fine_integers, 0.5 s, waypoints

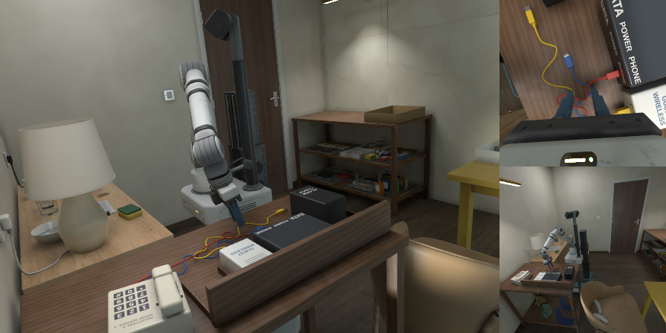R 196 531 70, -25 4 -97, 17 99 -1, 34. Base. Camera 594 1357 479, -47 -84 -27, -85 51 -11
19606,53091,7002,-2494,-28750,-217,3382,0,0,0

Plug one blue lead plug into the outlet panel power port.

13664,51434,5683,1716,-28645,407,3382,0,0,0
